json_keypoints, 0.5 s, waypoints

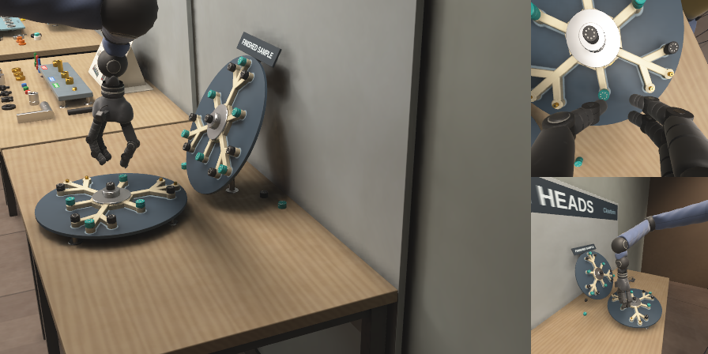R 630 -330 112, -4 9 -100, -32 94 10, 35, tips 0 -32 180, 15 25 178, -15 26 178. Base. Camera -596 -1780 822, 73 56 -39, 60 -80 -2
{"arm": {"points": [635.0, -340.7, 231.4, 639.3, -356.1, 109.3, 621.4, -304.1, 114.6], "thumb": [0.0, -32.3, 179.5], "index": [15.2, 25.4, 178.4], "middle": [-15.2, 25.6, 177.9]}, "base": [0.0, 0.0, 0.000]}

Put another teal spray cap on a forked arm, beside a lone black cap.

{"arm": {"points": [744.4, -304.2, 214.0, 751.1, -330.0, 94.3, 707.0, -305.3, 97.2], "thumb": [0.0, -28.2, 177.1], "index": [15.2, 25.3, 178.5], "middle": [-15.2, 25.8, 178.0]}, "base": [-0.3, -0.1, -0.002]}
